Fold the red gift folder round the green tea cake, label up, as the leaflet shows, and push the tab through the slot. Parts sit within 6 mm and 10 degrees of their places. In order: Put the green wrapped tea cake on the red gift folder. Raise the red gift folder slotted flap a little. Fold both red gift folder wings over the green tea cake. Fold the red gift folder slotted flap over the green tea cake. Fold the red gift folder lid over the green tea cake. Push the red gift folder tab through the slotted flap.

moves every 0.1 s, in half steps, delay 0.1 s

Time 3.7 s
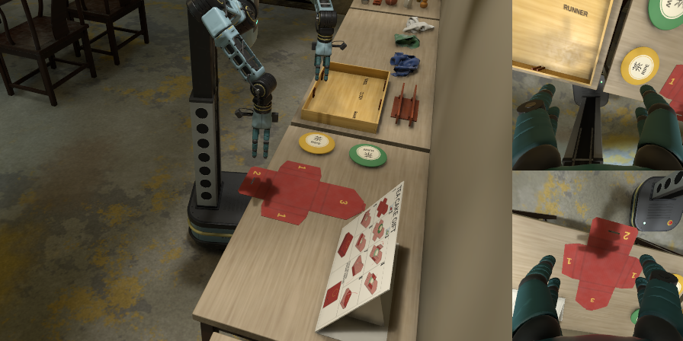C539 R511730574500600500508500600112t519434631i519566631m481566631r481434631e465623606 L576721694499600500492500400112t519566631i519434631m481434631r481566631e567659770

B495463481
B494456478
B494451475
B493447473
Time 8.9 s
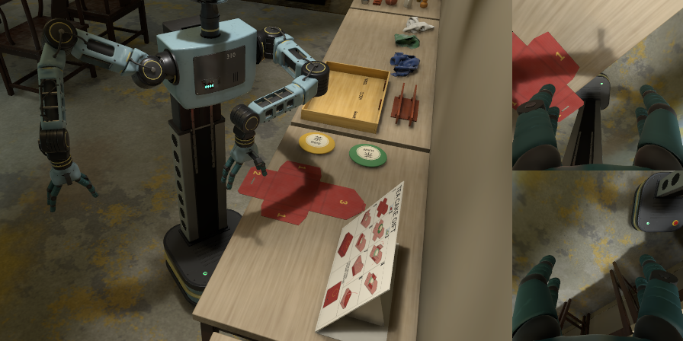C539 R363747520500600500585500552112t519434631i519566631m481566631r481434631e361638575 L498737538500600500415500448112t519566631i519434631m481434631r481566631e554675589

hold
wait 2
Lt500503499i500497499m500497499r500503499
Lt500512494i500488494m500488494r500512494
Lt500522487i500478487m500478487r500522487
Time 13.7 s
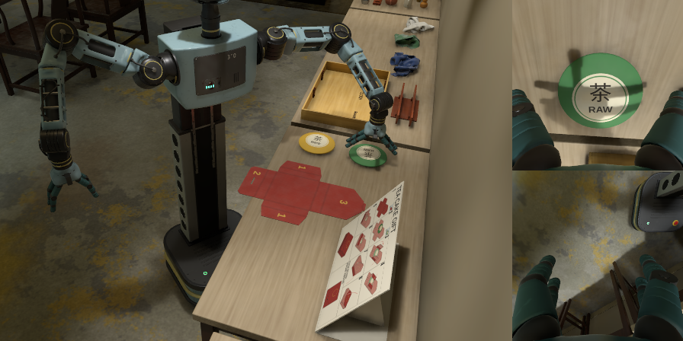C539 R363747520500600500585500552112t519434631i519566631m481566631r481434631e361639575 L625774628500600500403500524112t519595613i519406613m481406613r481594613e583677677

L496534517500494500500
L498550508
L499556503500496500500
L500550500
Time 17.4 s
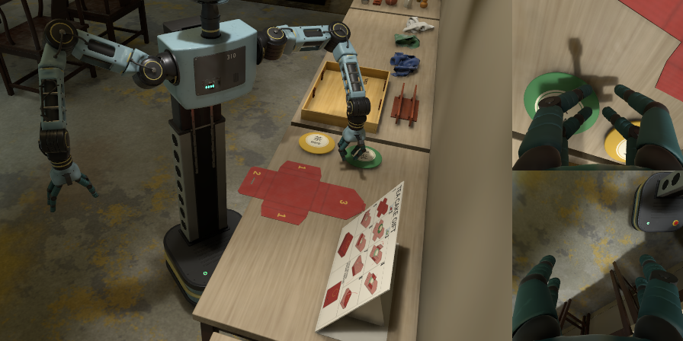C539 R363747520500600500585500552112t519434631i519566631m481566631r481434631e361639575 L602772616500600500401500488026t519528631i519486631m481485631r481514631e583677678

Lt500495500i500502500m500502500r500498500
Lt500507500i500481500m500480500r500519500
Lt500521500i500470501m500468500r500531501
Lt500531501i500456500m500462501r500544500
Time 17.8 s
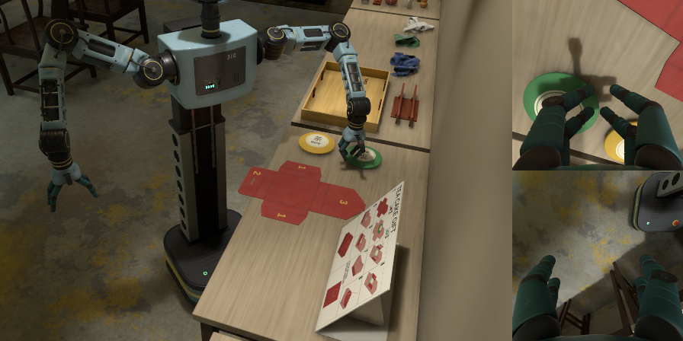C539 R363747520500600500585500552112t519434631i519566631m481566631r481434631e361639575 L602772616500600500401500488019t519524631i519489631m481488631r481511631e583677678

Lt500535498i500458498m500460498r500542498
Lt500538490i500461492m500461491r500539492
Lt500538483i500458483m500457483r500542483
Lt500527485i500469484
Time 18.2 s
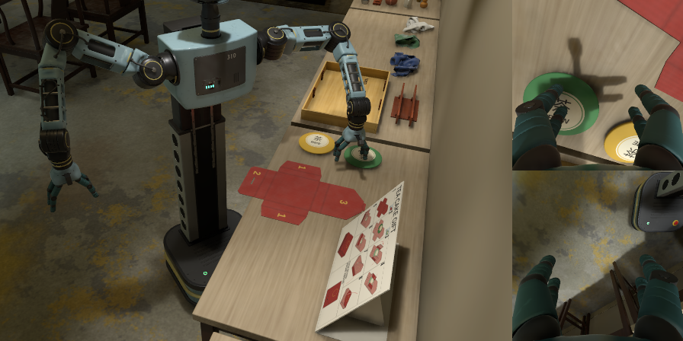C539 R363747520500600500585500552112t519434631i519566631m481566631r481434631e361639575 L602772616500600500401500488110t519565630i519439631m481440631r481561631e583677678

Lr500520488
Lt500507494i500489491m500489492r500510491
Lt500504497
L506500506
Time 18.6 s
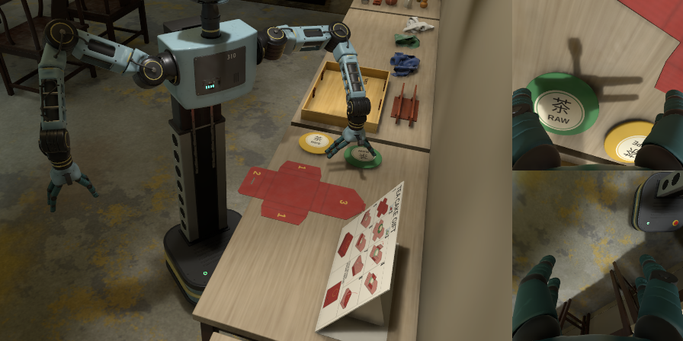C539 R363747520500600500585500552112t519434631i519566631m481566631r481434631e361639575 L602772616500600500401500488112t519591615i519409616m481409616r481591616e583677678

L518500517
L532500527500502500500
L541500535
L549502540500504500500
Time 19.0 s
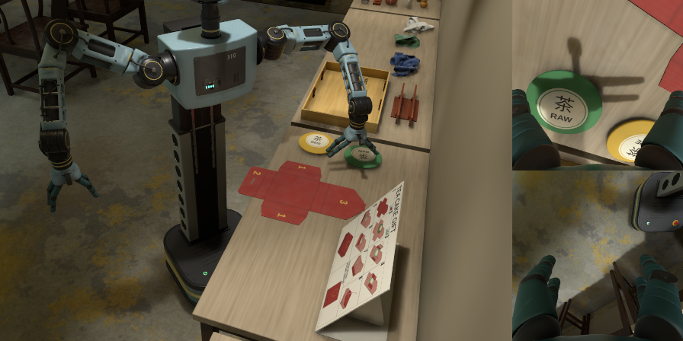C539 R363747520500600500585500552112t519434631i519566631m481566631r481434631e361639575 L604772618500600500401500488112t519595613i519406613m481405613r481592615e583676679

L553502542
L554502544500504500500
L554502544
L546510539502504499500
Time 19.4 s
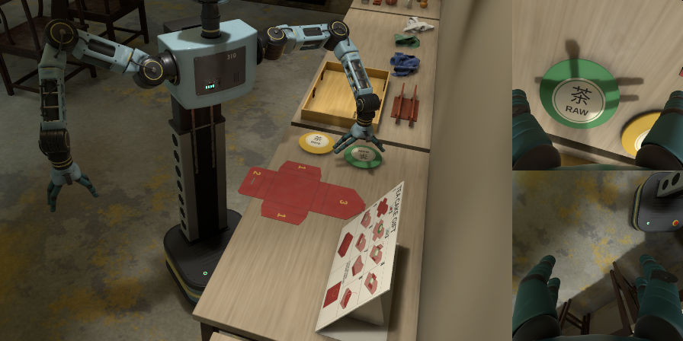C539 R363747520500600500585500552112t519434631i519566631m481566631r481434631e361639575 L612772624500600500400500490112t519595613i519406613m481405613r481592615e582676680

L536526530
L521544518
L511558510
L503560505499500498500
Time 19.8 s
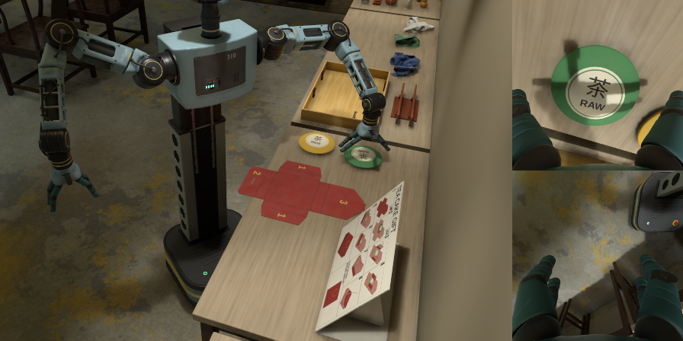C539 R363747520500600500585500552112t519434631i519566631m481566631r481434631e361639575 L618776629500600500400500492112t519595613i519406613m481405613r481592615e582677679

L501552502
L498538501
hold
hold
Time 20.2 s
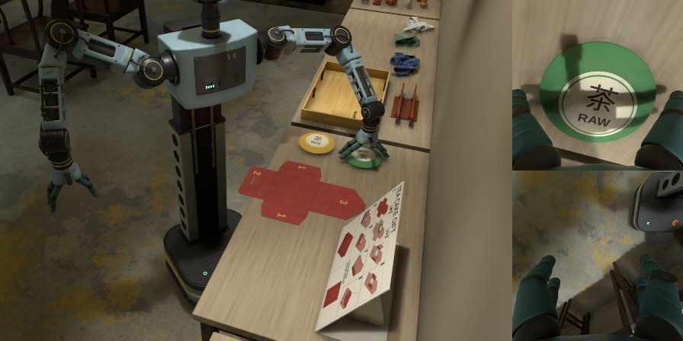C539 R363747520500600500585500552112t519434631i519566631m481566631r481434631e361639575 L619784629500600500400500492112t519595613i519406613m481405613r481592615e584680675

L499502503
Lt500494504i500506504m500506504r500494504
hold
Li500506504r500494504
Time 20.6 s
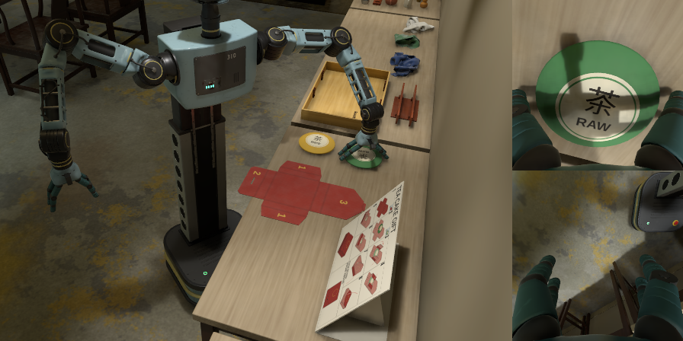C539 R363747520500600500585500552112t519434631i519566631m481566631r481434631e361639575 L619786629500600500400500492112t519594613i519406613m481405613r481592615e584680675

Lt500494503i500506503m500504502r500494503
Lt500494503i500506503m500506503r500494503
Lt500494503i500506503m500506503r500499500
Lt500501499i500499499m500506503r500501499
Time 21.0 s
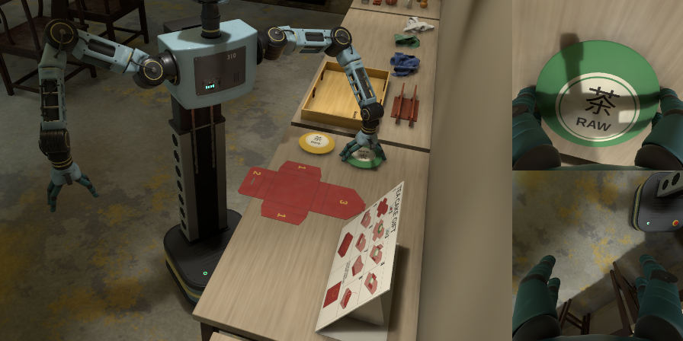C539 R363747520500600500585500552112t519434631i519566631m481566631r481434631e361639575 L619786629500600500400500492112t519585619i519415619m481413618r481585619e584680675

Lt500496503i500506504m500505503r500493504
Lt500485508i500523511m500520510r500476511
Lt500472511i500541514m500538513r500458514
Lt500468511i500548513m500545513r500451513
Li500548513
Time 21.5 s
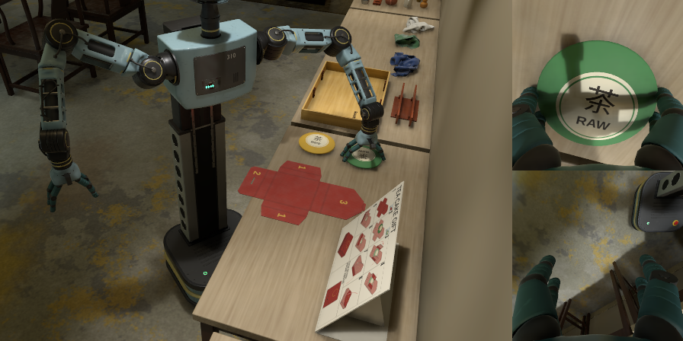C539 R363747520500600500585500552112t519434631i519566631m481566631r481434631e361639575 L619785629500600500400500492112t519580622i519418621m481418621r481581621e584680675

Lm500544512
Li500548512m500544512
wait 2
L495484496
L485466491
L465448475500492500500
L442440461500484500500
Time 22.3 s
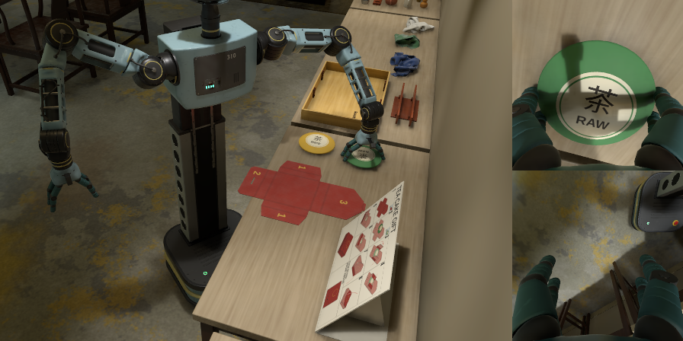C539 R363747520500600500585500552112t519434631i519566631m481566631r481434631e361639575 L618784629500600500400500492112t519578623i519419621m481419622r481579623e584679676

L424442449500472500500
L414452443500460500500i500549512
L409464439500454500500
L408472438500450500500
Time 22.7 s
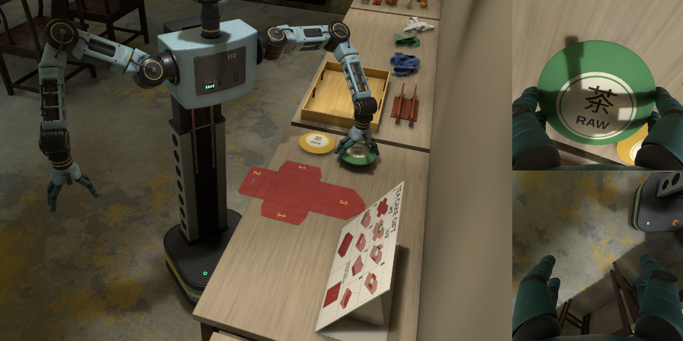C539 R363747520500600500585500552112t519434631i519566631m481566631r481434631e361639575 L608775622501600500402501479112t519578623i519419621m481419622r481579623e582677679

L407478436498450501500
L404482435498450501500
L404486435498450501500
L404490435500450500500
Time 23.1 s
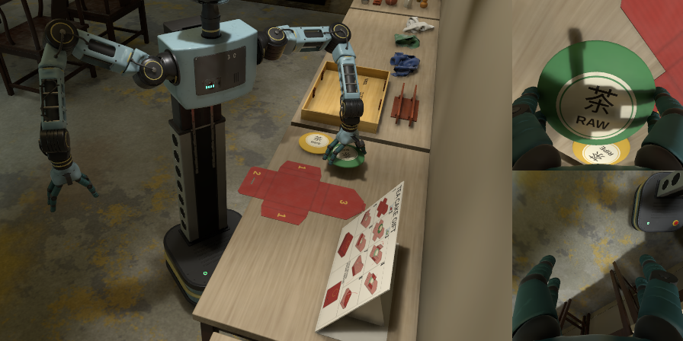C539 R363747520500600500585500552112t519434631i519566631m481566631r481434631e361639575 L593771611501600500411501453112t519578623i519419621m481419622r481579623e584678676

L404494435500450500500e517520442
L404496435498450501500t499473509i500550512r500456511e516520433
L404498435498450501500
L404500435498450501500
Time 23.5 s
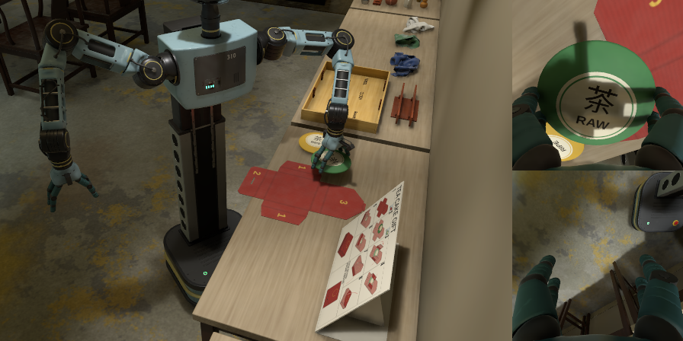C539 R363747520500600500585500552112t519434631i519566631m481566631r481434631e361639575 L578770601501600501428501431112t519578623i519419622m481419622r481579623e586681668

L402504437498448501500
L402506437498448501500
L404508435498448501500
L405512437498450501500
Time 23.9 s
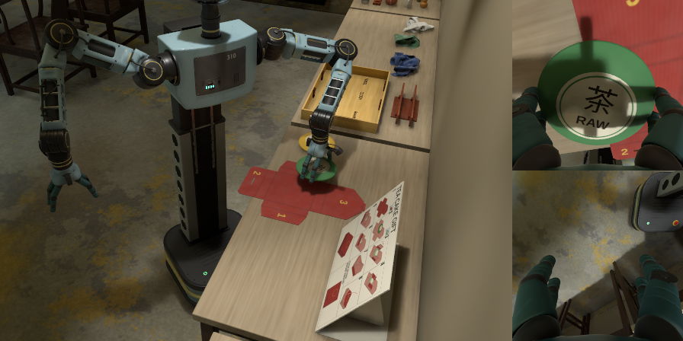C539 R363747520500600500585500552112t519434631i519566631m481566631r481434631e361639575 L565771591500600500447501415112t519578623i519419622m481419622r481579623e588686655

L406518439498450501500
L410524441497452499500i500551512
L427530452500458500500
L445530466498468501500
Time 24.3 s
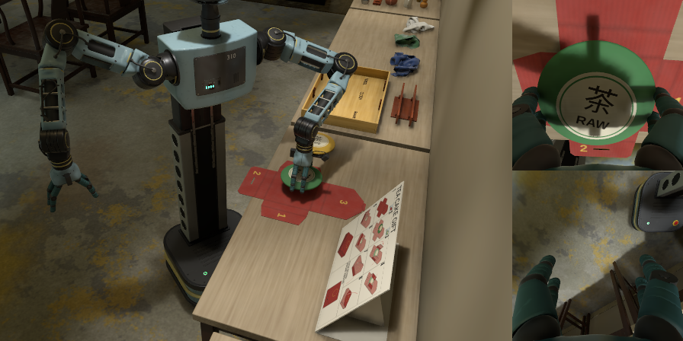C539 R363747520500600500585500552112t519434631i519566631m481566631r481434631e361639576 L548774580500600500476501403112t519578623i519419622m481419622r481579623e586693641

L469522482498480501500
hold
hold
hold
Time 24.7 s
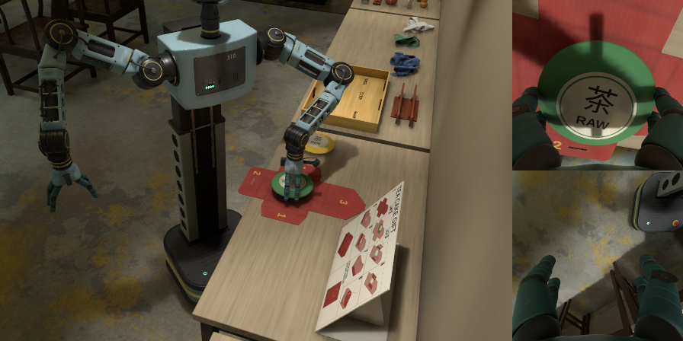C539 R362747520500600500585500552112t519434631i519566631m481566631r481434631e361639576 L542778575500600500490500401112t519578623i519419622m481419622r481579623e583698634

L499498503
hold
Lt500474509i500552512
hold
L500498504
L502498506
hold
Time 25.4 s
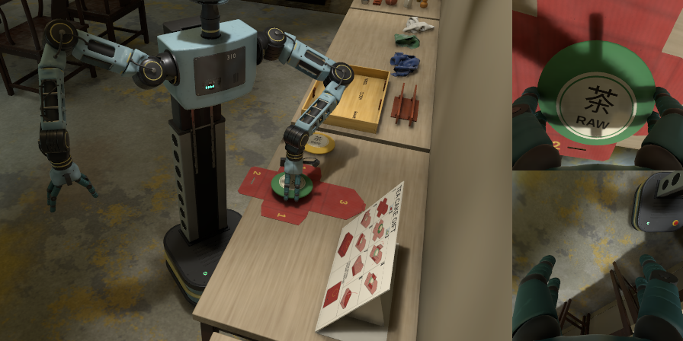C539 R363747520500600500585500552112t519434631i519566631m481566631r481434631e361639576 L541778575500600500490500401112t519578623i519419622m481419622r481579623e583698634

hold
hold
hold
L505500508
L510502515t499474509i500553512r500457511
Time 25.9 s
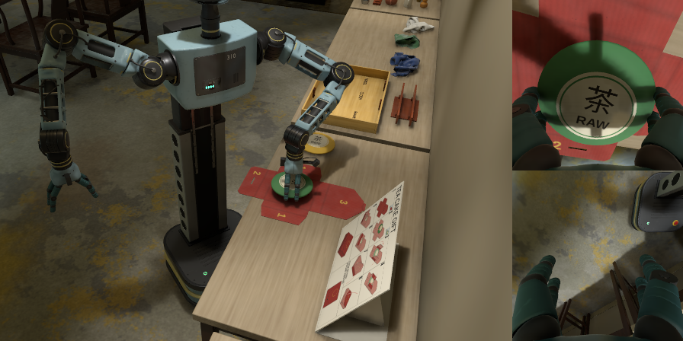C539 R363747520500600500585500552112t519434631i519566631m481566631r481434631e361639576 L542778576500600500490500401112t519578623i519419622m481419622r481579623e583698635

L511510517e503494508
L509518513
L505524508
L503526505
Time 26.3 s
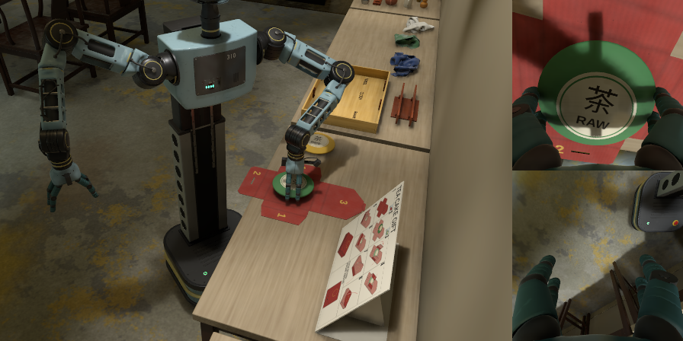C539 R363747520500600500585500552112t519434631i519566631m481566631r481434631e361639575 L543780578500600500490500401112t519578623i519419622m481420622r481579623e583697636

L502524503
L501520502t500481508i500540513m500532512r500468511
Lt500494503i500513506m500510505r500490505
Lt500501499i500499499m500499499r500501499
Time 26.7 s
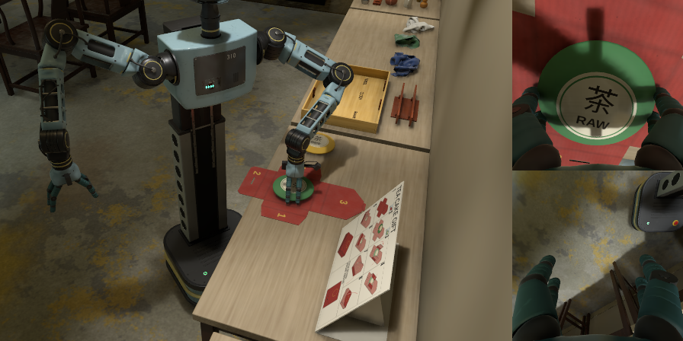C539 R363747520500600500585500552112t519434631i519566631m481566631r481434631e361639575 L543784578500600500490500400112t519578623i519419622m481419622r481579623e582698636

L499500503t500503498i500496498m500497498r500503498
Lt500505498i500495497m500495497r500505498
Lt500510495i500491495m500491495r500509495
Lt500511493m500491494r500509494
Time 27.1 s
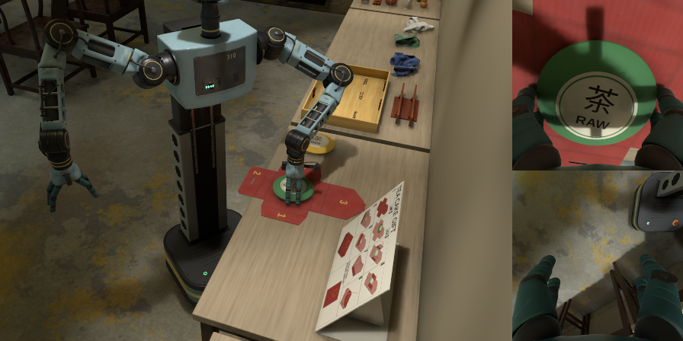C539 R362747520500600500585500552112t519434631i519566631m481566631r481434631e361639575 L543785578500600500490500400112t519583620i519414619m481415619r481584620e582699636

Lt500506496i500497498m500494496r500505496
L500496504t500505496i500497497m500495496r500506496
L502476506
L502454511i500497497m500498498r500504497
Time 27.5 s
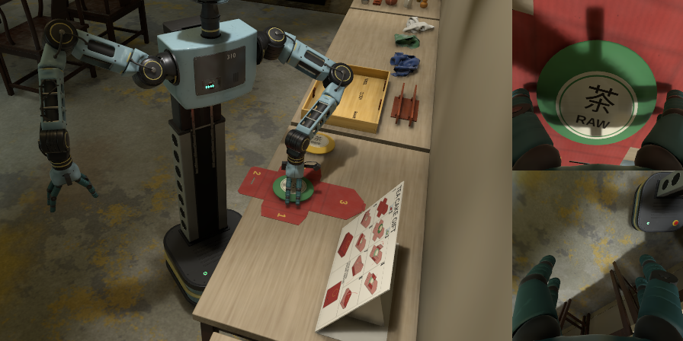C539 R362747520500600500585500552112t519434631i519566631m481566631r481434631e361639575 L543784578500600500490500401112t519593614i519408615m481407614r481592615e582699636

L508438523
L511434536
L510450534
hold
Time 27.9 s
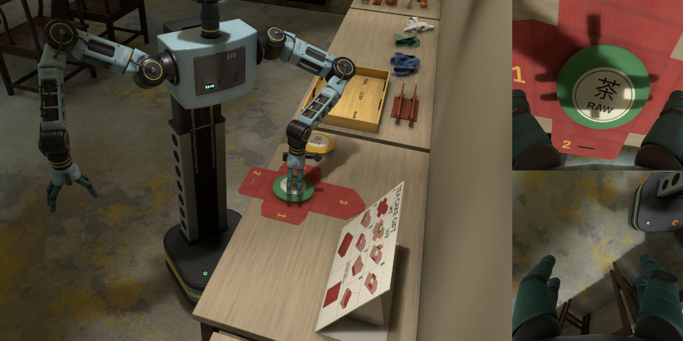C539 R362747520500600500585500552112t519434631i519566631m481566631r481434631e361639575 L544775581500600499490499401112t519594613i519406613m481406613r481595613e585695640

hold
hold
hold
hold
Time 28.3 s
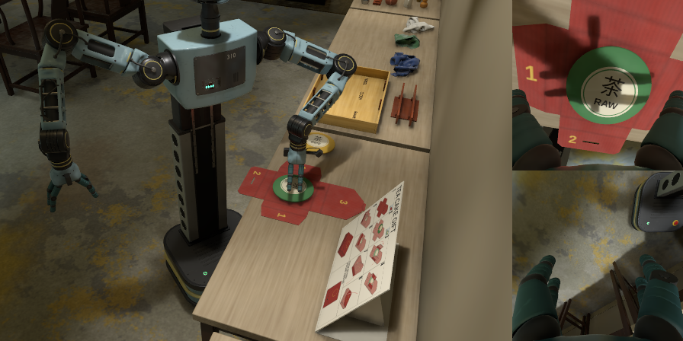C539 R363747520500600500585500552112t519434631i519566631m481566631r481434631e361639575 L545773583500600500490500401112t519594613i519406613m481406613r481595613e586693642

hold
R501500502498500501500
R506506494496500500500
R510518482491500501500e493518493
R518528469485502502500e488530489
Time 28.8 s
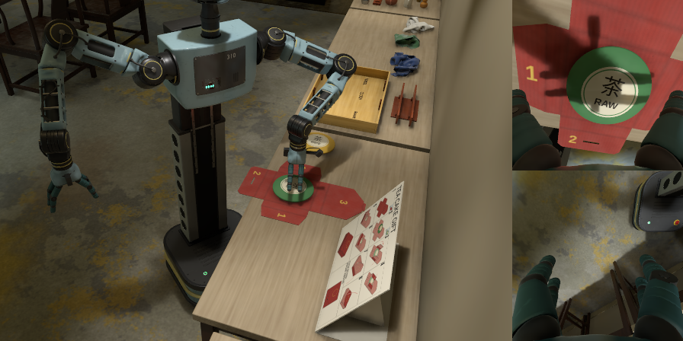C539 R363747519500600499585501552112t519434631i519566631m481566631r481434631e361639575 L545773583500600500490500401112t519594613i519406613m481406613r481595613e586693642

R530538455478502502500e485540484
R548544438470500498500e483548477
R572548423462498493500e483558470
R603548408455496486500e485568465
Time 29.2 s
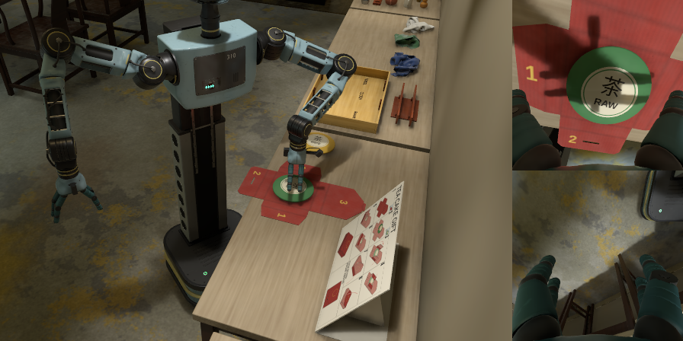C539 R368754511499599488586507551112t519434631i519566631m481566631r481434631e359645573 L545773583500600500490500401112t519594613i519406613m481406613r481595613e586693642

R640542399451492475500e489574457
R681530396446486461500e495582448
R725512403445478447500
R769488423448470434500
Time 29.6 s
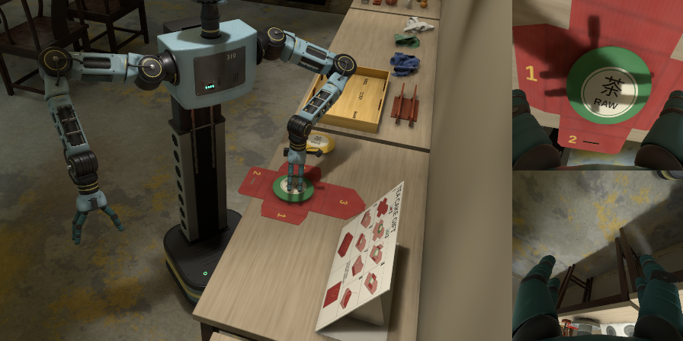C539 R386760497510594466585509552112t519434631i519566631m481566631r481434631e357656566 L545773583500600500490500401112t519594613i519406613m481406613r481595613e586693642

R808460458455458419500
R835434504468444409500
R844412563483428406500
R832398622498410411500
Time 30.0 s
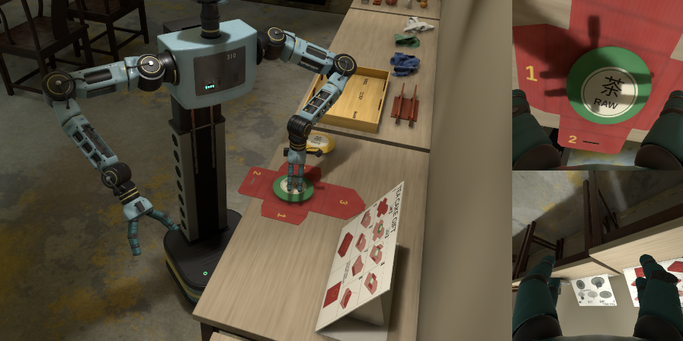C539 R432757486551571452574493567112t519434631i519566631m481566631r481434631e360671555 L545773583500600500490500401112t519594613i519406613m481406613r481595613e586693642

R802396682511396424500e579562409
R753406732520382447500e589548410
R692432767526372474500e600536412
R627464773520370501500e608522417
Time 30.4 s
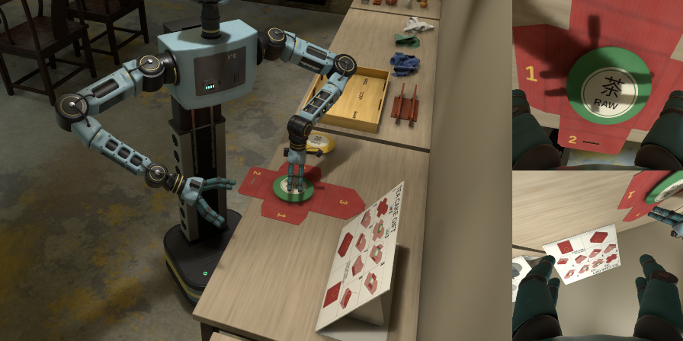C539 R483740510592539490523468592112t519434631i519566631m481566631r481434631e371680540 L545773583500600500490500401112t519594613i519406613m481406613r481595613e586693642

R563502754511374529500e617512423
R512534715495384551500e619498431
R474560664477400567500e620486440
R452576607458418575500e620476450
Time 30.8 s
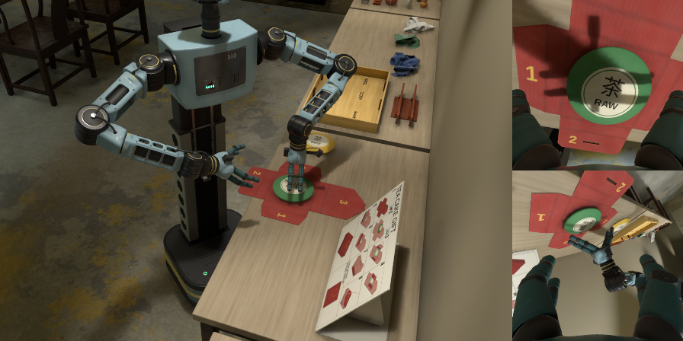C539 R498737552574542553464459584112t519434631i519566631m481566631r481434631e388683528 L545773583500600500490500401112t519594613i519406613m481406613r481595613e586693642

R445580552441436575500e616468459
R449574502428454570500e611466469
R461562465420470561500e602466478
R476546440419482547500e590466485
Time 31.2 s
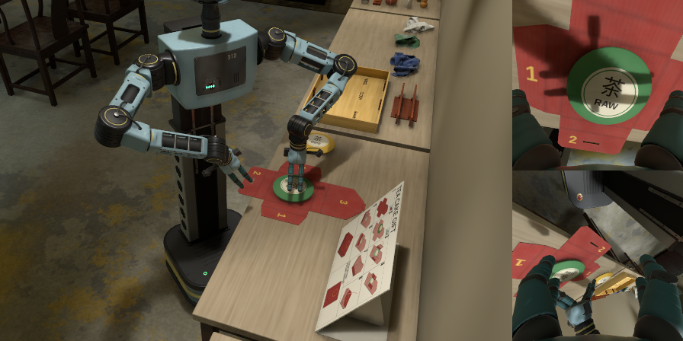C539 R489752564522581554447463576112t519434631i519566631m481566631r481434631e405679521 L545773583500600500490500401112t519594613i519406613m481406613r481595613e586693642

R488528429423490535500
R500514429430496524500
R505504437440500514500
R508498450453502509500
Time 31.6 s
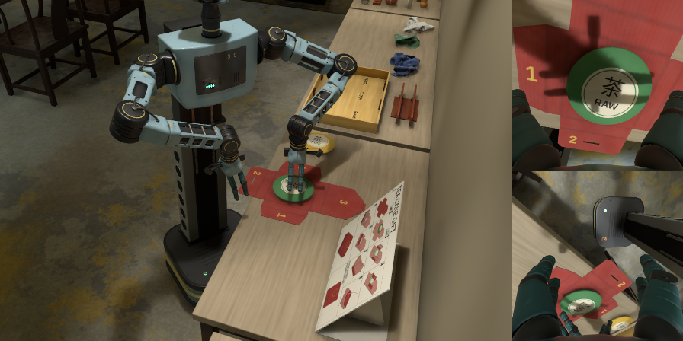C539 R486757555504597523447483583112t519434631i519566631m481566631r481434631e417674519 L545773583500600500490500401112t519594613i519406613m481406613r481595613e585693642

R506496465467502504500
hold
hold
R499500498496500500500
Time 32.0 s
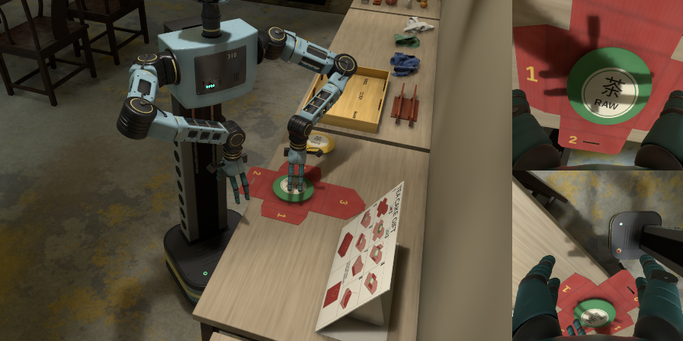C539 R488757547500600501449499586112t519434631i519566631m481566631r481434631e423671519 L545773583500600500490500401112t519594613i519406613m481406613r481595613e585693642

R497500499
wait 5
R498498504
hold
hold
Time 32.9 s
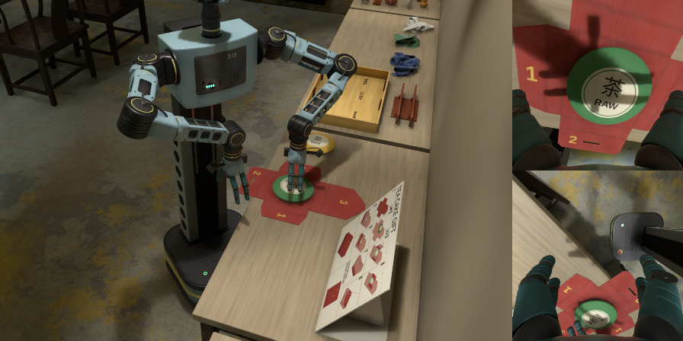C539 R488757547500600500448500586112t519434631i519566631m481566631r481434631e423670519 L545773583500600500490500401112t519594613i519406613m481406613r481595613e585693642

hold
Lt500499500i500500501m500500501r500499500
Lt500494505i500506505m500505505r500494505
Lt500485512i500516512m500515512r500484512
Lt500477516i500524516m500524516r500476516
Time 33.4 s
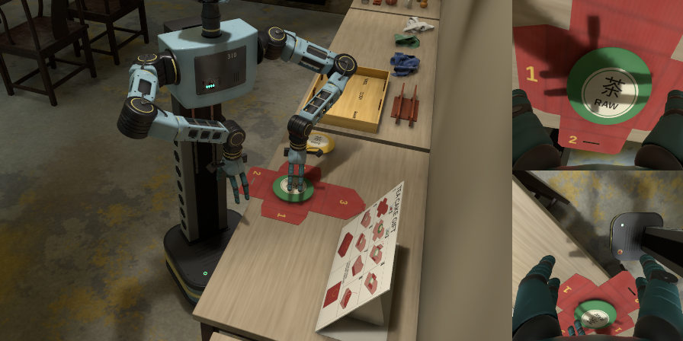C539 R487757547500600500448500586112t519434631i519566631m481566631r481434631e423670519 L545773583500600500490500401112t519591616i519408615m481408615r481592615e585693642

Lt500477513i500523514m500524514r500476514
hold
Li500509504
hold
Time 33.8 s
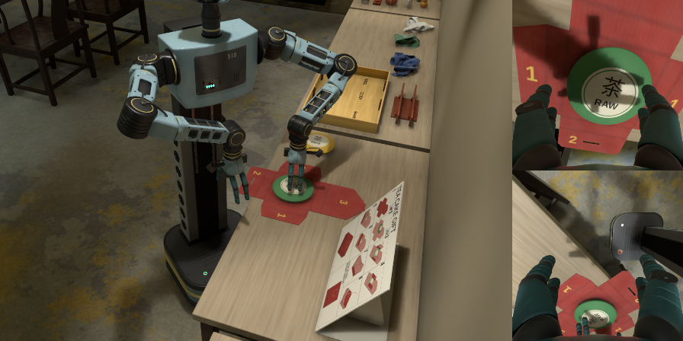C539 R487757547500600500448500586112t519434631i519566631m481566631r481434631e423670519 L545773583500600500490500401112t519567631i519431630m481432630r481568630e585693642

hold
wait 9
R501502513497494499500t500509500i500491500m500491500r500509500 L501496497500502500500t500490500i500510500m500510500r500490500
R505506526495488496500t500512500i500488500m500488500r500512500 L502494496t500487500i500512500m500512500r500487500
R509508540492482495500t500511500i500489500m500489500r500512500 L505490492500506500500t500488500i500512500m500511500r500488500
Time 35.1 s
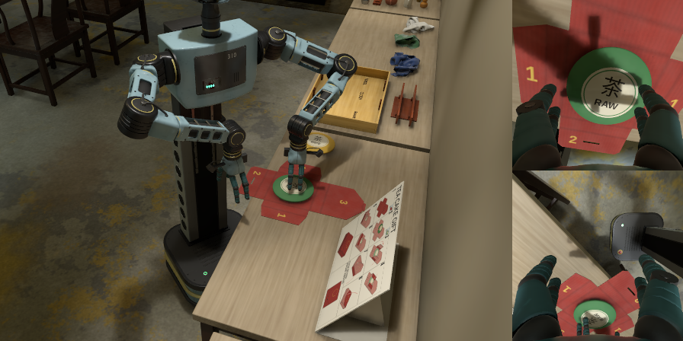C539 R488757548500600500447500585108t519438632i519562632m481562632r481438632e424670519 L545773583500600500490500401107t519561631i519438632m481438632r481562631e586693642

R511510547491480494500t500511499i500489499m500489499r500511499 L504490491500506500500t500488500i500511500m500511500r500489500
R512512552490476492500t500511500i500489500m500489500r500511500 L504488488500508500500t500488496i500511500m500511500r500488499
R513512554490476492500t500511495i500489497m500489497r500511496 L504488488500508500500t500488492i500511496m500511498r500488495
R513512554492476491500t500513488i500488490m500488490r500512490 L504488488500508500500t500485485i500511491m500511492r500488489
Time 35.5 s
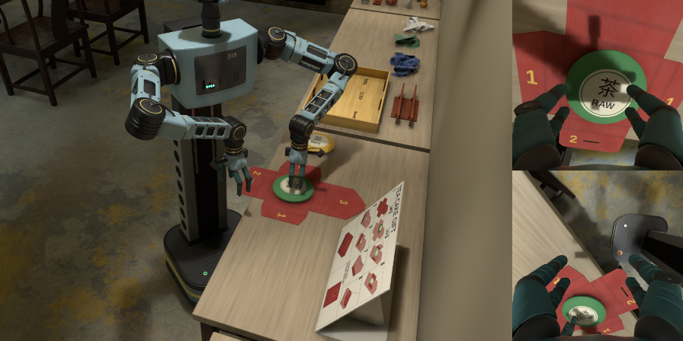C539 R489759554503600496439505579083t519451631i519550631m481550631r481450631e429672520 L546772581500600500487500401081t519547631i519450631m481449632r481550631e586692642

R512512556492476491500t500517482i500486485m500486485r500515485 L504488488499508498500t500485484i500514485m500513486r500483483
R512512556492474491500t500514485i500485484m500485484r500515484 L506490487499508498500t499488487i500515484m500516483r500486485
R512512556492474491500t500509490i500488487m500488487r500512487 L506492487500508500500t500495494i500513486m500513485r500489488
R514512555492474491500t500501500i500497498m500497498r500503498 L506498487500508500500t500498497i500505494m500509490r500496495
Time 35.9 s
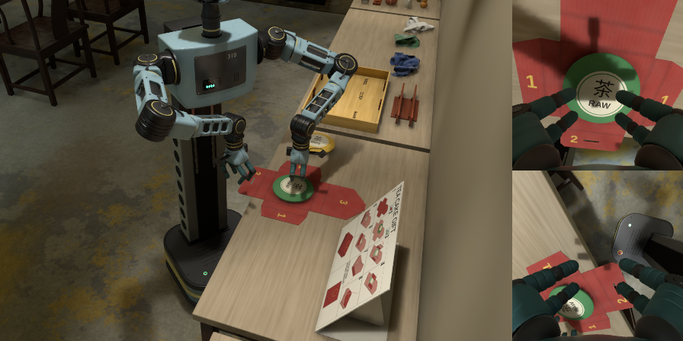C539 R492761562508599491430512570048t519470615i519534619m481534619r481466619e435674521 L547770579500600500482500402047t519529614i519466619m481465620r481532617e586692641

R513514554492476488500t500508496i500487495m500487495r500512495 L505506490500508500500t500499499i500503496m500503496r500498497
R513514554492476488500t500502499i500498499m500498499r500502499 L503512493500508500500t500498499i500502499m500501500r500498499
R511514555492476488500t500508495i500487493m500487493r500512493 L501514497500508500500t500495498i500507497m500506498r500493497
R511516555494476490500t500497500i500503498m500503498r500497498 L499516498500508500500t500499499i500502499m500502499r500498499
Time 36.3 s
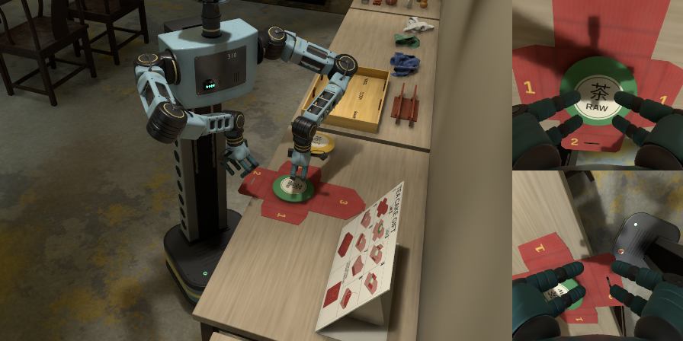C539 R495763572516598488421520558031t519476611i519524613m481524613r481476612e442677523 L548771577500600500477500403037t519526611i519473612m481473612r481527611e585692639

R512518552494474490500 L499516498500508500500t500501500i500500499m500500499r500501500
R510526546495474489500e536522520 L499516498499508498500t500503501
R508536538495474489500e531524518 L500516500499508498500i500498500
R503544527495476489500e519524511 L498518501500508500500r500501500
